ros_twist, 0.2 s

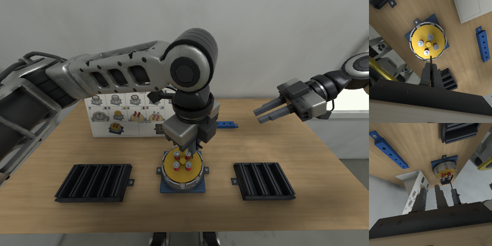R 390 -230 1051, 0 77 -64, -100 0 0, 22. L 288 -23 1038, 1 -7 -100, 72 -69 5, 4. Base. Head 0 47. Camera 120 0 1308, 68 0 -73, 0 -100 0

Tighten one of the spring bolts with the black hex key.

right_twist: {linear: {x: 0.000, y: 0.000, z: 0.000}, angular: {x: 0.00, y: 0.00, z: 0.00}}
right_gripper: {position: 0.022}
left_twist: {linear: {x: -0.034, y: 0.019, z: -0.030}, angular: {x: 0.23, y: 0.02, z: 0.33}}
left_gripper: {position: 0.000}
cmd_vel: {linear: {x: 0.000, y: 0.000}, angular: {z: 0.00}}
head: {pan: 0.00, tilt: 0.00}
